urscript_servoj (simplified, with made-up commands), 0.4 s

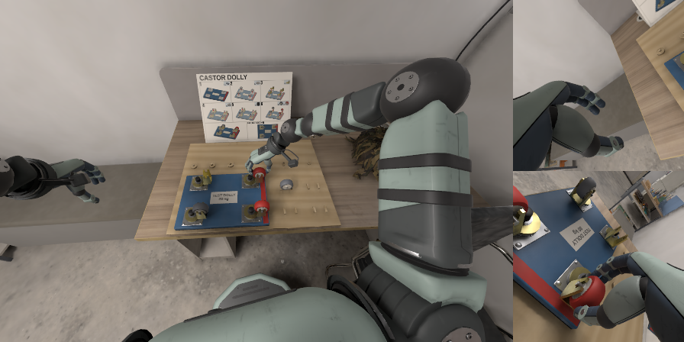R joints 132 17 12 98 -19 -29 -75, 504 -114 89, 0 0 -100, 19 98 0, 43, tips 13 12 104, 20 67 105, 5 67 105, -8 36 47. L joints 168 59 44 130 76 -7 -18, 417 302 251, 0 0 -100, -98 -18 0, 45, tips 12 -10 105, 19 -68 105, 5 -68 106, -8 -34 55. Torso joints 617. Base. Camera 128 -16 593, 60 -14 -79, -22 -97 0
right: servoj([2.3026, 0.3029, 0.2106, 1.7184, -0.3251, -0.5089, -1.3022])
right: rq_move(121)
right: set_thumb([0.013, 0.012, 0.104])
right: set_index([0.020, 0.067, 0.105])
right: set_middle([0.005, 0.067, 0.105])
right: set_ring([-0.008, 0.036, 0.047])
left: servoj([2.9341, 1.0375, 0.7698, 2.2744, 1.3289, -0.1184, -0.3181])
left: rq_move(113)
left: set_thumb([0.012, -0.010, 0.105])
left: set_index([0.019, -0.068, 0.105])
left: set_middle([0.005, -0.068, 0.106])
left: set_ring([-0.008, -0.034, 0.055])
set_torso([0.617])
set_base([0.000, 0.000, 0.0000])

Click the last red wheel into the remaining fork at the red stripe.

right: servoj([2.3041, 0.3061, 0.2101, 1.7189, -0.3277, -0.5103, -1.3033])
right: rq_move(113)
right: set_thumb([0.013, 0.011, 0.104])
right: set_index([0.020, 0.068, 0.105])
right: set_middle([0.005, 0.068, 0.105])
left: servoj([2.9334, 1.0379, 0.7694, 2.2748, 1.3285, -0.1173, -0.3180])
left: set_thumb([0.012, -0.010, 0.104])
left: set_index([0.020, -0.068, 0.105])
set_base([0.000, 0.000, -0.0003])
